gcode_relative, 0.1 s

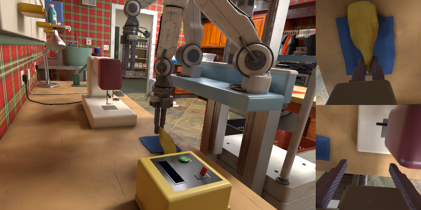R 560 -238 275, 0 0 -100, 0 -100 0, 80. L 504 8 57, 0 1 -100, 100 -1 0, 10. Camera 841 669 344, -43 -87 -24, -90 42 8

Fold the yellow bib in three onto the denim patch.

T2 G91 G1 X-1.1 Y-10.0 Z-7.7 A0.0 B0.0 C0.0 S5.4
